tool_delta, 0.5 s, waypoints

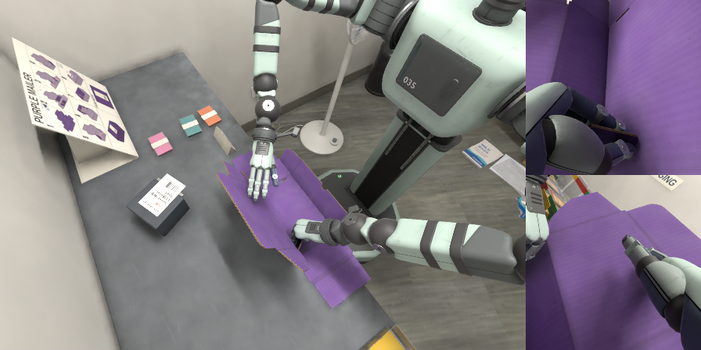R 4 606 325, -6 88 -46, -13 -47 -88, 25, tips 46 87 62, 23 121 81, 3 129 85, -12 121 83. L 113 716 210, -10 99 -10, 92 5 -39, 0, tips 11 -32 104, 17 -40 104, 4 -42 106, -11 -43 102. Base. Camera 1510, 0 86 50, 100 0 0

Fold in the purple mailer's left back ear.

R501422473515508481499t500500500i500500500m500499501r494501497 L502505511499501500500t508462475i498521487m501513492r501506497
